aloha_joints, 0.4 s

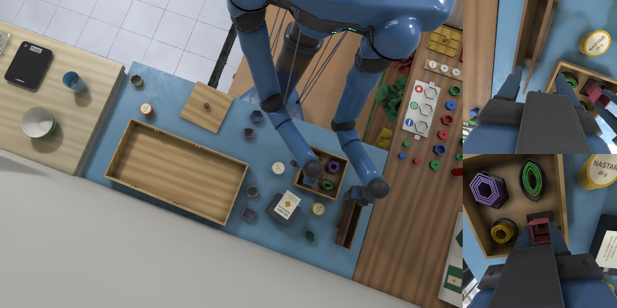R joints -49 35 65 10 -88 -40, 445 263 71, 0 26 -97, 100 -1 0, 37. L joints 32 16 106 0 -113 -24, 475 458 125, 14 9 -99, 13 -99 -7, 68. Torso joints 731. Base. Camera 655 -63 1371, -14 -5 -99, -35 94 0
[0.551, 0.285, 1.849, 0.001, -1.965, -0.424, 0.72, -0.856, 0.609, 1.133, 0.169, -1.543, -0.694, 0.39, 0.731, 0.000, 0.000, 0.000]

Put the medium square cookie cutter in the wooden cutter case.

[0.551, 0.285, 1.849, 0.001, -1.965, -0.425, 0.72, -0.852, 0.609, 1.045, 0.180, -1.456, -0.712, 0.29, 0.731, 0.000, 0.000, 0.000]
